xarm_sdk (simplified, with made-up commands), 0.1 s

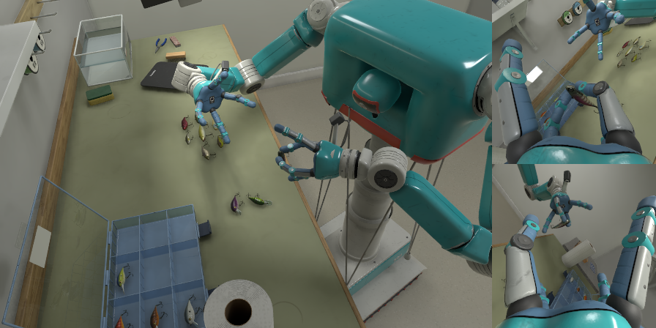R 485 -133 266, -2 100 1, 99 2 11, 126, tips 0 -70 124, 96 0 109, 0 70 124, -90 0 114. L 461 51 249, 55 -83 -12, -81 -56 17, 11, tips 0 11 123, 87 0 115, 0 -14 123, -87 0 115. Camera 813 495 801, -35 -61 -71, -83 56 -7
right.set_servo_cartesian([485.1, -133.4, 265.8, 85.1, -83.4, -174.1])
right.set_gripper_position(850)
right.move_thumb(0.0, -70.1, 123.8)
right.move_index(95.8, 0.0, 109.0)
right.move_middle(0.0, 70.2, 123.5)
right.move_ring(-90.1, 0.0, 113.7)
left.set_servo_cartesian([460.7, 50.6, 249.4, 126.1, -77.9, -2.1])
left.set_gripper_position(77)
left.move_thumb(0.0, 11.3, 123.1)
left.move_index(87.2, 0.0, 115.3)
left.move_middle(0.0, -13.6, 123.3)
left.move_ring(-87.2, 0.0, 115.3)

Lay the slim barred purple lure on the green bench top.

right.set_servo_cartesian([485.8, -173.2, 265.9, 85.2, -83.4, -174.2])
right.move_thumb(0.0, -73.7, 122.8)
right.move_index(95.8, 0.0, 108.0)
right.move_middle(0.0, 71.9, 123.3)
right.move_ring(-94.1, 0.0, 110.2)
left.set_servo_cartesian([459.8, 66.9, 226.6, 126.5, -70.8, 2.4])
left.set_gripper_position(0)
left.move_thumb(0.0, 7.4, 121.2)
left.move_index(87.3, 0.0, 115.3)
left.move_middle(0.0, -6.7, 121.2)
left.move_ring(-87.3, 0.0, 115.3)
